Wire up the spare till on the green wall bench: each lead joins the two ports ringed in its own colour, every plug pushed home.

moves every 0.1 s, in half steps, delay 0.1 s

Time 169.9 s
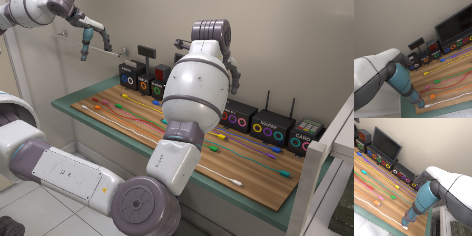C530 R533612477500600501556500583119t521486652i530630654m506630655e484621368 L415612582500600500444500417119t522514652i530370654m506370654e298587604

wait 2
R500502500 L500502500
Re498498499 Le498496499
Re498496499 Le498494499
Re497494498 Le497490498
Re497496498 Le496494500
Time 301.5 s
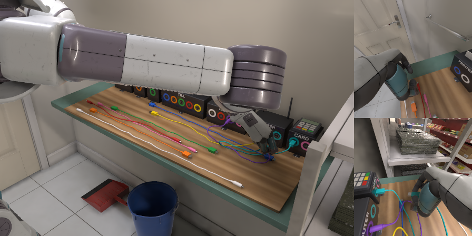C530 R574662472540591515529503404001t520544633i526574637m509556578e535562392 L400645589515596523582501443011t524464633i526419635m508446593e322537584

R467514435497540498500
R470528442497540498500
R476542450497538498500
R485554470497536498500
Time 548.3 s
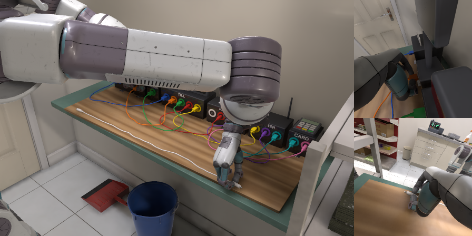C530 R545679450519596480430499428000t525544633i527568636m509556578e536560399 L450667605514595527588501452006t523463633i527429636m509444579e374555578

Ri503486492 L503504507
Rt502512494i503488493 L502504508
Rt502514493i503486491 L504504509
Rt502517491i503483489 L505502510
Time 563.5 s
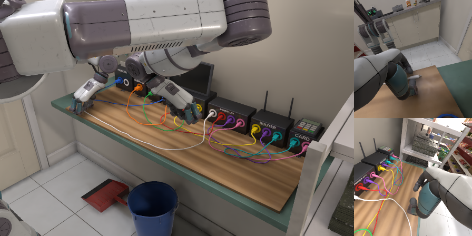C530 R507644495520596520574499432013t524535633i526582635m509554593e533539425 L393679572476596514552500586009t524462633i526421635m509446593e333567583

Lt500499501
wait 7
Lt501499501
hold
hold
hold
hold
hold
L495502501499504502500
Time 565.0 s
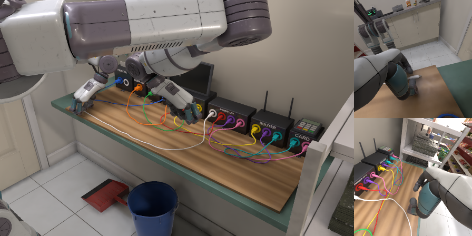C530 R507644495520596520574499432013t524535633i526582635m509554593e533539425 L393679572476596514552500586008t524462633i526421635m509446593e333567583

L495498501499506502500
L495498504
L496500502500502500500
L497504501
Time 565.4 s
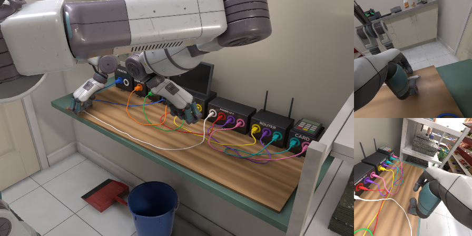C530 R507644495520596520574499432013t524535633i526582635m509554593e533539425 L392679573476596515554500584008t525461634i526421635m509446593e333567583

L498506499t500501499
L500506500
Lt499501500
hold
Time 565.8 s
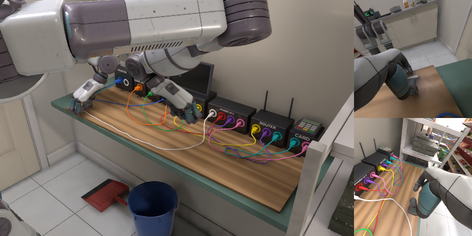C530 R507644495520596520574499432013t524535633i526582635m509554593e533539425 L392679573476596515554500584008t525461632i526421635m509446593e333567583

Lt499501501
Lt499502501
hold
Lt499499501i500502500
L500504500499504502500t499496501i500504501
L501506503499506502500
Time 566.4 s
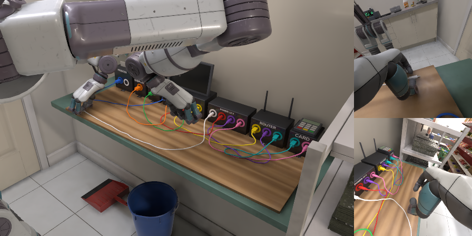C530 R507644495520596520574499432013t524535633i526582635m509554593e533539425 L392679573476596515555500584006t525461633i526422635m509446593e333567583

Li501505500
Li501505500
Lt500498500i501505500
Lt499497500i500505500
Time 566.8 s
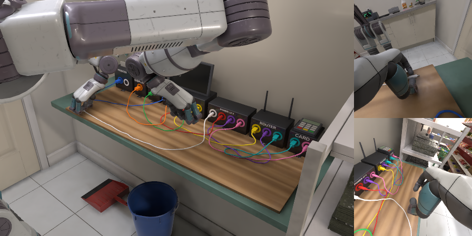C530 R507644495520596520574499432013t524535633i526582635m509554593e533539425 L392679574476596515556500583001t525458633i527428636m509446593e334567583

Li500505500
Lt499499500i500502499m500500499
Lt501489495i502511493m500500497
Lt502480489i504518487m500501496
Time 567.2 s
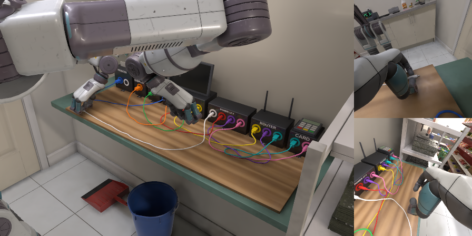C530 R507644495520596520574499432013t524535633i526582635m509554593e533539425 L392679573476596515556501583000t525458632i527431635m509445592e334567583

Lt503476487i505521485m500501496
Lm500500496
Lt503476487i505521486m500500496
L497500498t503477488i505521487m500500496
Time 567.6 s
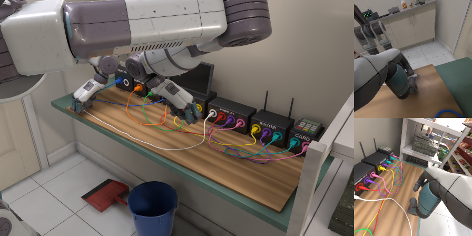C530 R507644495520596520574499432013t524535633i526582635m509554593e533539425 L392679573476596515556501583000t525456632i528432634m509446587e334567583

L497484498498504499500i504520487m500500496
L498464499497510501500t502479488i504520487m500500496
L500450500496522502500t502482491i504517490m500500496
L499448497495532504500t501486493i502514492m500500496e511466505
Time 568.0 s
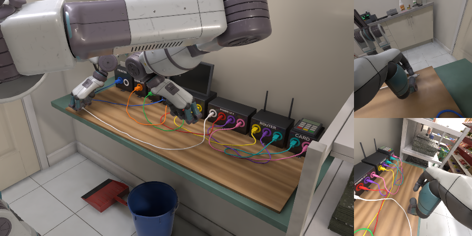C530 R507644495520596520574499432013t524535633i526582635m509554593e533539425 L392673573478596516562502578000t525456632i528432635m509446582e333564583

L501450498495536504500t501489495i502511495m500500496
L505450503495538504500t501487493i501513493m500499497
L510454511496538507500t502484491i499514491m500498498
L516460519496538507500t503482490i503516490
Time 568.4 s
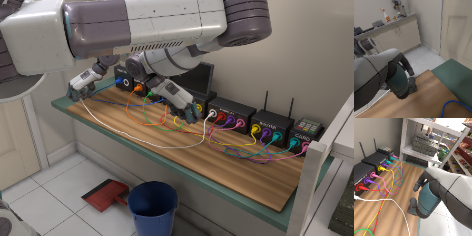C530 R507644495520596520574499432013t524535633i526582635m509554593e533539425 L393663574480596518581506559000t524456633i527432635m509445578e336557584

L528472527496538507500t503481489i504518488m500499500
L532484531496538507500t503482490i504517489
L535494535499538506500t503481489
L535500538499538506500t503480489i504518488
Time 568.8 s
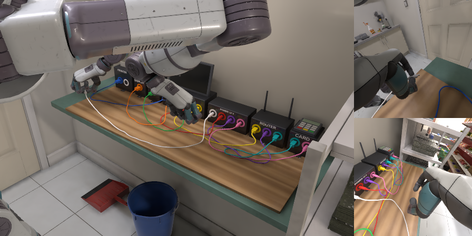C530 R507644495520596520574499432013t524535633i526582635m509554593e533539425 L399659580481596521593511535000t524456633i527432635m509444578e344554584

L535504538499540506500
L535504538499540506500e547488496
L535504535501538505500e544486497
L535504535501538505500
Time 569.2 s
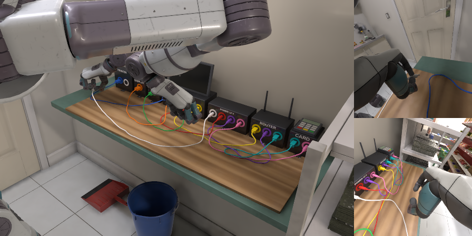C530 R507644495520596520574499432013t524535633i526582635m509554593e533539425 L406659588483595524598515508000t524456633i527432635m509444578e353552583

L535506535500538507500
R500500500 L535504538501540505500
L535504538501540505500
L532508536501540505500
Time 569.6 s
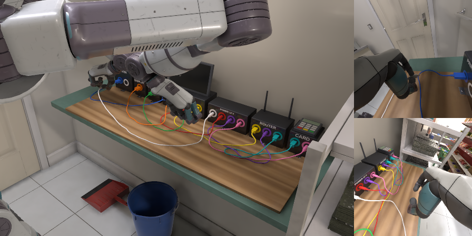C530 R507644495520596520574499432013t524535633i526582635m509554593e533539425 L413660596486595529596520481000t524456633i527432635m509444578e359550582

L532512536501538505500
L530518535502538504500
L530524532502538504500
L523526528502536504500
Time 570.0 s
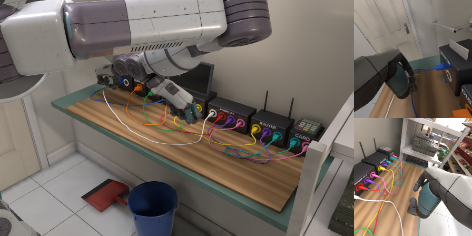C530 R507644495520596520574499432013t524535633i526582635m509554593e533539425 L420664603490594532587524456000t524456633i527432635m509444578e364549582

L513518517
L504508505502508501500
L500502500501502498500t503482490i503517490
Lt503486492i503513492m500500499
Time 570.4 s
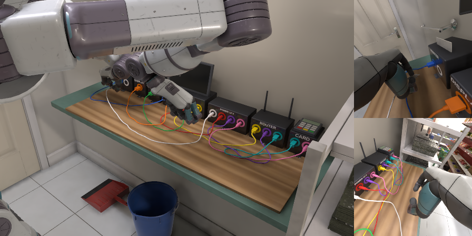C530 R507644495520596520574499432013t524535633i526582635m509554593e533539425 L422666605492594534581526448000t524456633i528432635m509444578e365550581

Lt502490495i502509495
Lt501491495i500508495
L502502504
L512504514m500500501
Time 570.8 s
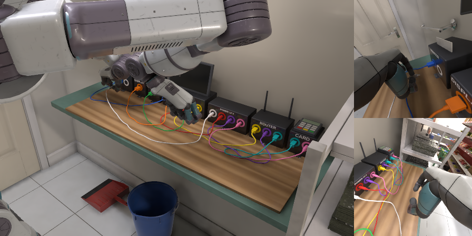C530 R507644495520596520574499432013t524535633i526582635m509554593e533539425 L422666606493594534582525448000t525456633i527432635m509444577e365550581

L523506528499502502500
L531506538
L532506540497502501500
L530506535497502501500
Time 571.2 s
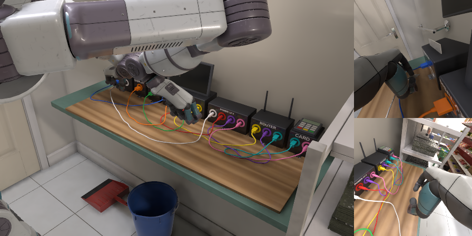C530 R507644495520596520574499432013t524535633i526582635m509554593e533539425 L427667612492594533581525447000t525456633i527432635m509444578e369551580

L524506529t502489494i502510494
L515504521t502487493i502512493
L509500515t501491496i501508496
hold
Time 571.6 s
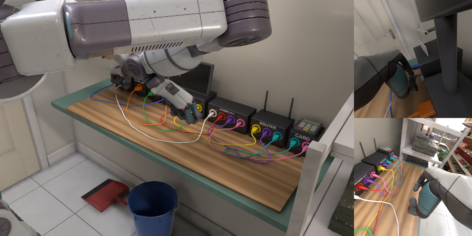C530 R507644495520596520574499432013t524535633i526582635m509554593e533539425 L431668617492594533581525446000t525456633i527432635m509444578e372553579

L503500502
hold
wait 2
L499500502
L498500503e492508502
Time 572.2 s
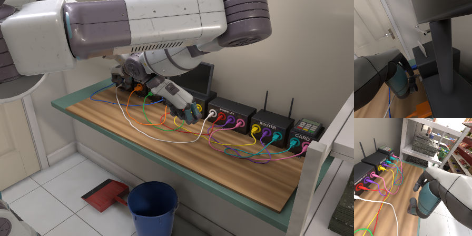C530 R507644495520596520574499432013t524535633i526582635m509554593e533539425 L431668618492594533580525446000t525456633i527432635m509444578e372553579

L499500506e487514502
L501500505e487516502
L503500507e493510500
L504500505
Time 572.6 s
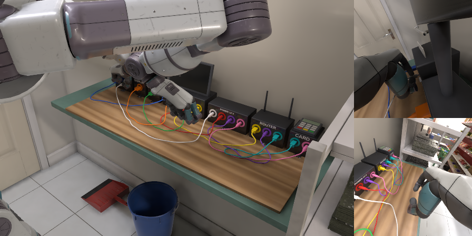C530 R507644495520596520574499432013t524535633i526582635m509554593e533539425 L432668619492594533580525446000t525456633i527432635m509444578e370555579

L505500508
L506498509
L505500508t502489494i502510494
Lt503487493i503512493
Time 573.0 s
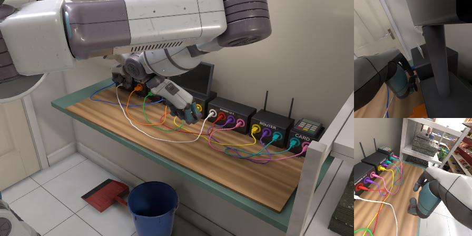C530 R507644495520596520574499432013t524535633i526582635m509554593e533539425 L432668620492594533581525446000t524456633i527432636m509444578e370556579

Lt503485492i503514492
Lt503483490i503516490
Lt504481489i502518489
Lt504477486i504521486
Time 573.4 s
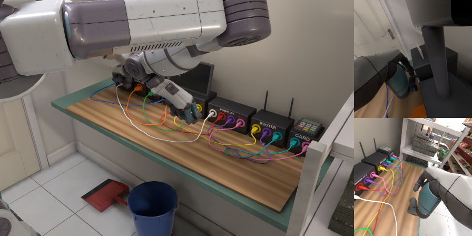C530 R507644495520596520574499432013t524535633i526582635m509554593e533539425 L432668620492594533580525446000t524456632i528432635m509444578e370556579

L504502505t505476485i505522485
L506502509t505475485i505523485
L511502513
L515502518
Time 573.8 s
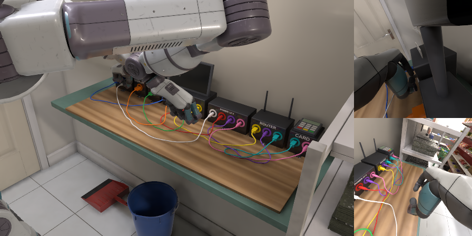C530 R507644494520596520574499432013t524535633i526582635m509554593e533539425 L433668620493594533580525446000t524455632i527432635m509444578e371556579

L515502521
L513502517t504476486i505525483
hold
L508500510
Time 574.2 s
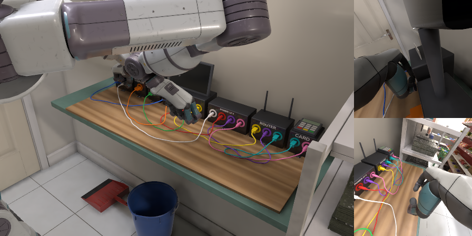C530 R507644494520596520574499432013t524535633i526582635m509554593e533539425 L434668621494594535580525445000t523455633i527431636m509444578e371556579

L502500504
L500500500
hold
hold
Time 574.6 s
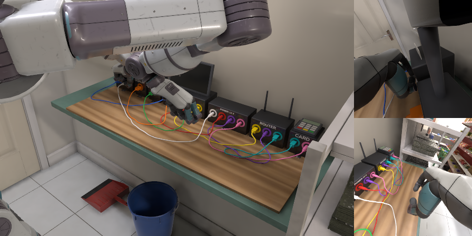C530 R508644495520596520574499432013t524535633i526582635m509554593e533539425 L434668622493593535579526445000t524455633i528432636m509444578e372556579

hold
hold
L499502497t502487493i502514492
Lt500500499i500501500
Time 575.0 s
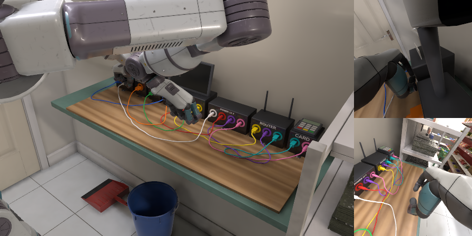C530 R507644495520596520574499432013t524535633i526582635m509554593e533539425 L434668622493594535580526445000t524455633i528432636m509444578e372556579

L498502496t500501500i500499500
hold
L499502497t500501500i500500499
L499502497t500502500i500500499
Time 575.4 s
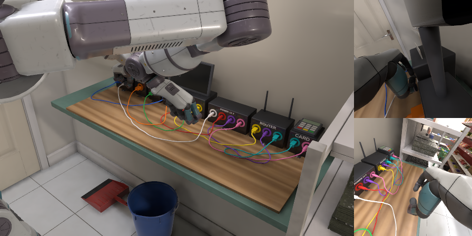C530 R507644495520596520574499432013t524535633i526582635m509554593e533539425 L434668621493594534580526446000t525456633i528430637m509444578e371556579

L499498497t499506500i499496499m500500501
L497492498t499509500i498490499m500501506
L493476493499500497500t499510500i497486498m500501507
L487462483498500492500t500505500i498491499m500500507
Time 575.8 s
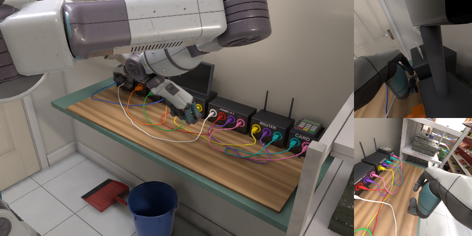C530 R507644495520596520574499432013t524535633i526582635m509554593e533539425 L433667620492594533580525446008t524463633i527423635m509445581e370555579

L488458458497500486500t500501500i499497500m500500508
L496468437494500482500i500501501m500500507
L529488438495500481500m500501506
L561508450495500481500i500501500
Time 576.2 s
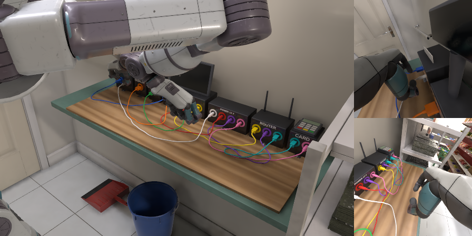C530 R507644495520596520574499432013t524535633i526582635m509554593e533539425 L432660611502595531582516445014t524465633i526417635m509445591e362550582

L577520462495500481500
L569518472496500484500
L553512478497500486500
L538510481497500489500
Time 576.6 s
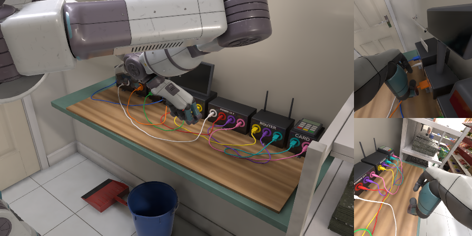C530 R508644495519596520574499432013t524535633i526582635m509554593e533539425 L447663604514595529584504445013t524465633i526418635m509446593e369554580

L521506489
hold
L502500501
hold
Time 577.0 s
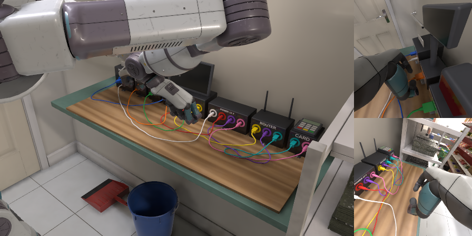C530 R507644495520596520574499432013t524535633i526582635m509554593e533539425 L451664602517594528584501445013t524465633i526418635m509446593e370555579

L500502500
L499512502
L498522503
L501526503
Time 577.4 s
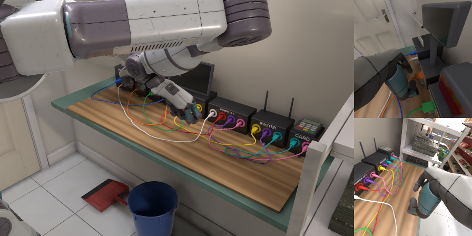C530 R507644495520596520574499432013t524535633i526582635m509554593e533539425 L451665602517594528584501445013t524465633i526418635m509446593e371556579

L501522503
L502512501
L500504500
hold
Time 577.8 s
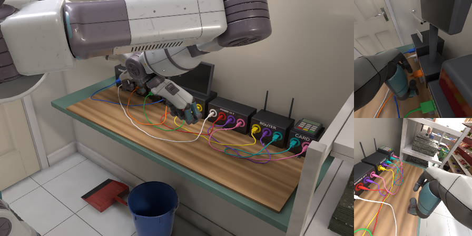C530 R507644495520596520574499432013t524535633i526582635m509554593e533539425 L451669602517594528584501445013t524465633i526418635m509446593e371558579

hold
Lt500499500i500502500
Lt500496500i500505500
L499500502
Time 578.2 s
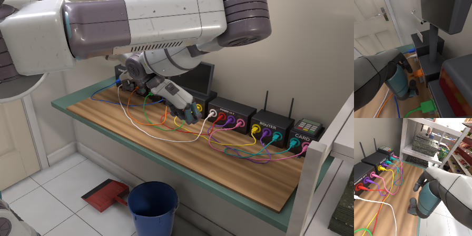C530 R507644495520596520574499432013t524535633i526582635m509554593e533539425 L451669602518594528584501445012t524465633i526419635m509446593e371558579

Li500505500
Lt500498500i500505500
Li500505500
Lt500498500i500505500
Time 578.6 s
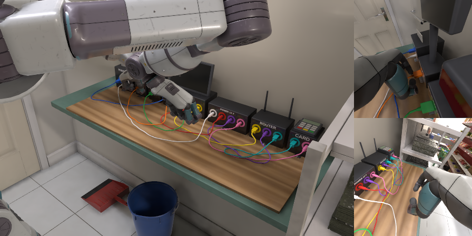C530 R507644495520596520574499432013t524535633i526582635m509554593e533539425 L451669602518594528584501445005t524461633i526425635m509446593e371558579

Lt500497500i500499500
Lt500496500
Lt500496500
Lt500496500
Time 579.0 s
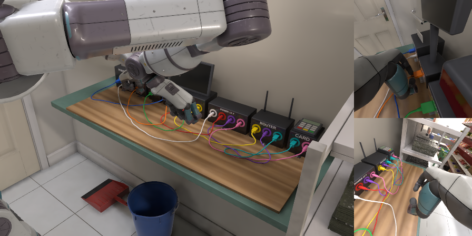C530 R507644495520596520574499432013t524535633i526582635m509554593e533539425 L451669602518594528584500445002t524458633i527425636m509446593e371558579

Lt500496500
Lt500501500i500501500
Lt501496497i501507497m500500498
Lt502492495i502511494m500501496
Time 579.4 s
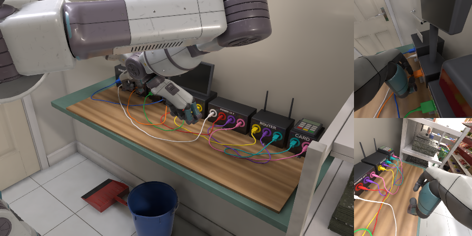C530 R507644495520596520574499432013t524535633i526582635m509554593e533539425 L451669602518594528584501445000t524456633i526424636m509446593e371558579

Li502510495
L500500500t501491496m500500496
Lm500500496
Lm500500496
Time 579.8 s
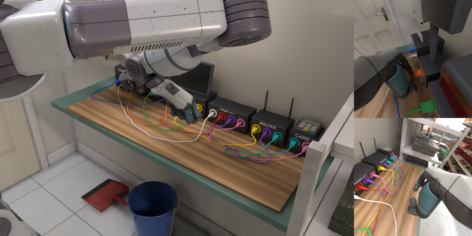C530 R507644495520596520574499432013t524535633i526582635m509554593e533539425 L451669602518594528584500445000t524455632i527427634m509446588e371558579

Lm500500496
Li501509496m500500496
L499500502m500500496
hold
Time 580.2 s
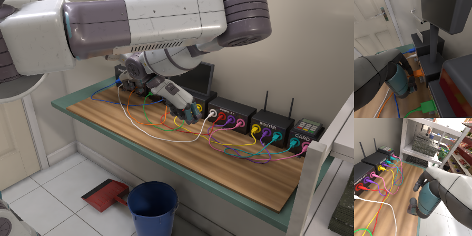C530 R507644495520596520574499432013t524535633i526582635m509554593e533539425 L451669602518594528584500445000t524454632i527428635m509446583e371558579

L498500503t501491496m500499497
L500500504t502489495i502511495
L504500509i502510495
L508500514500500500500t502487494i502512494m500499499
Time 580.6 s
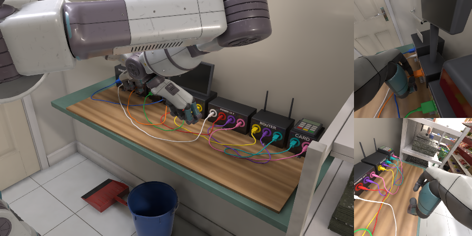C530 R507644495520596520574499432013t524535633i526582635m509554593e533539425 L451669602518594528584500445000t524454633i527428635m509445579e371558579

L510500518t503485493i503514493
L511500521t503483491i503516491
L514500520t504481490i504518490
L514500520t505479489i504520488
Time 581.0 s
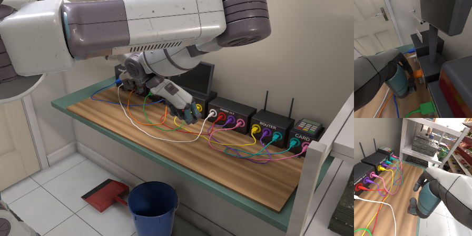C530 R507644494520596520574499432013t524535633i526582635m509554593e533539425 L451669603518594528584500445000t522454632i527427635m509444579e371558579

hold
L512502519
L508502514
L503502507
L503502507
